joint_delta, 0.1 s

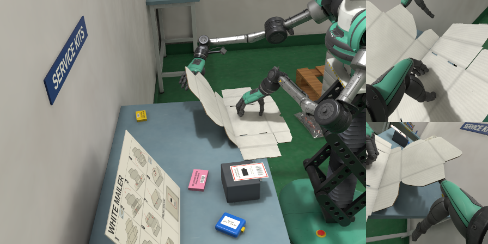R joints 54 17 -21 37 80 -71 -81, 627 -170 922, 12 28 -95, 36 88 30, 96, tips 17 -31 114, 26 150 88, 4 153 102, -18 145 97, -39 123 85. L joints 38 28 -72 109 13 -70 60, 400 -28 867, -1 -5 -100, -96 29 -1, 62, tips 14 -7 124, 21 -84 125, 4 -84 124, -13 -86 121, -28 -88 109. Torso joints 353. Base. Camera 625 1475 1830, 4 -83 -55, -100 0 -7

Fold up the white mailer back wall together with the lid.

R506497500488500501493500t500500500i503499501m500500500r500500500l500500500 L489502492485490519505499t501499501i500500501m500498502r500499500l500499500 B500500500
